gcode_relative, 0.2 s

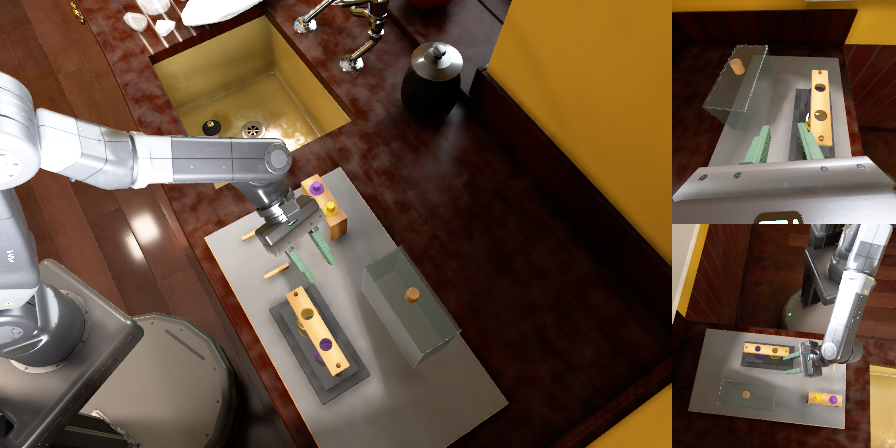R 429 -398 154, -17 -72 -68, -97 22 0, 38. Camera 170 -614 1031, 35 25 -90, 57 -82 0

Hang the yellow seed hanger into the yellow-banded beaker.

G91 G1 X41.0 Y26.6 Z-0.1 A-0.3 B-0.3 C6.3 S38.0
